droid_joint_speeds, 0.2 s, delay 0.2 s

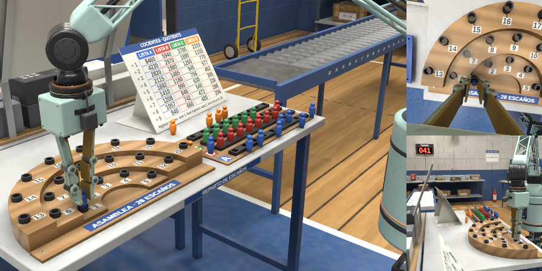R joints -54 54 78 0 48 54, 579 755 908, 0 0 -100, 0 -100 0, 20. Torso joints 150. Base. Camera -308 1374 1487, 59 -71 -39, -76 -64 0

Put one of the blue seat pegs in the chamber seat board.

[0.00, 0.01, 0.00, 0.00, 0.00, 0.00, 0.94, 0.000, 0.000, 0.000, 0.00]
